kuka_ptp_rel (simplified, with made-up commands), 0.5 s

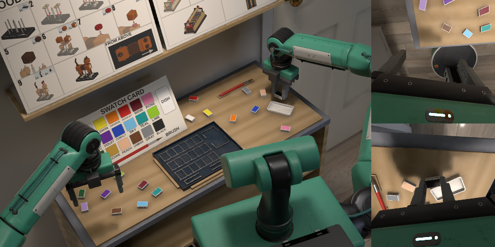R joints 115 38 -125 76 -66 78 -89, 700 -323 46, 0 0 -100, -88 -47 0, 29. L joints 107 72 -77 126 113 -110 59, 401 340 167, 0 0 -100, 0 -100 0, 110. Torso joints 439. Base. Camera -605 333 1331, 70 -17 -70, -32 -95 -8

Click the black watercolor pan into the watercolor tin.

R: PTP_REL {A1 3.99, A2 -4.19, A3 0.01, A4 13.19, A5 1.34, A6 -3.58, A7 19.09}
R: GRIP(18.0)
L: PTP_REL {A1 0.02, A2 -0.04, A3 0.01, A4 -0.06, A5 0.02, A6 -0.04, A7 0.00}
